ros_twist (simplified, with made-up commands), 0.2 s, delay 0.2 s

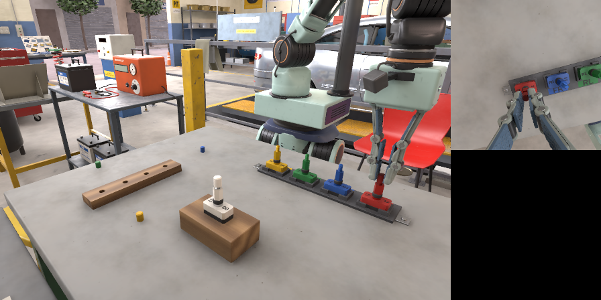R 394 411 966, 0 0 -100, 0 -100 0, 11. Base. Camera 917 512 1201, -67 -63 -39, -68 73 -1

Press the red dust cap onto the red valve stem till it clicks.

twist: {linear: {x: 0.000, y: -0.001, z: 0.015}, angular: {x: 0.00, y: 0.00, z: 0.00}}
gripper: {position: 0.000}
cmd_vel: {linear: {x: 0.000, y: 0.000}, angular: {z: 0.00}}
